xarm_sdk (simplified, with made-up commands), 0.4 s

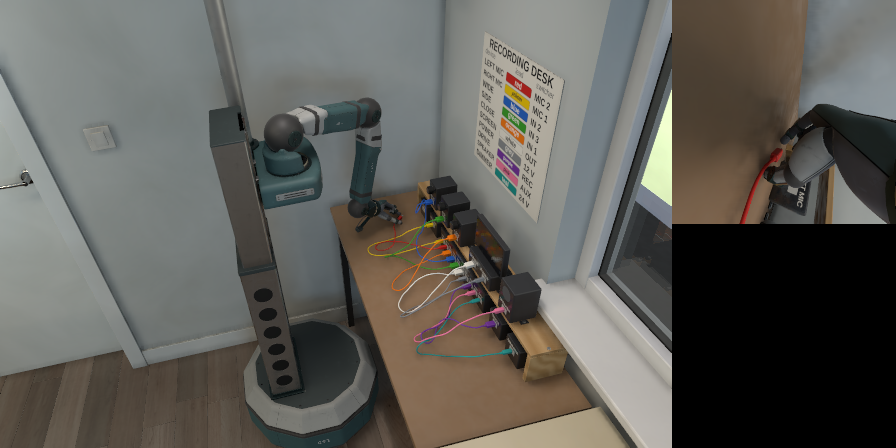R 466 206 12, 77 -19 -61, 24 97 0, 27, tips 15 18 124, 15 76 126, 6 44 74. Base. Camera -13 -1339 1219, 12 79 -60, 97 -21 -9
arm.set_servo_cartesian([465.9, 206.3, 11.7, -180.0, 52.3, 166.4])
arm.set_gripper_position(236)
arm.move_thumb(14.9, 18.2, 124.5)
arm.move_index(14.9, 76.0, 125.6)
arm.move_middle(6.5, 43.7, 73.7)
base.move(0.0, 0.0, 0.0)

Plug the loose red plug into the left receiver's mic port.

arm.set_servo_cartesian([466.3, 206.8, 10.5, -180.1, 52.3, 166.2])
arm.set_gripper_position(146)
arm.move_thumb(15.7, 26.9, 123.0)
arm.move_index(16.0, 66.5, 124.2)
arm.move_middle(6.5, 43.7, 72.8)
